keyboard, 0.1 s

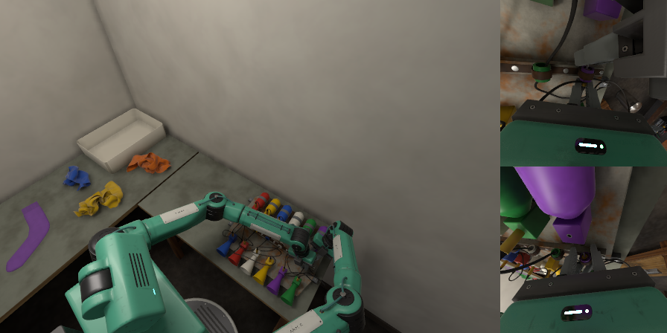R 294 1117 416, -50 84 -21, 77 32 -54, 27. L 261 1116 375, 25 95 -19, 78 -31 -54, 10. Base. Camera 1145, 1 76 66, 100 -1 0

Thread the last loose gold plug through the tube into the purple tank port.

L> x9
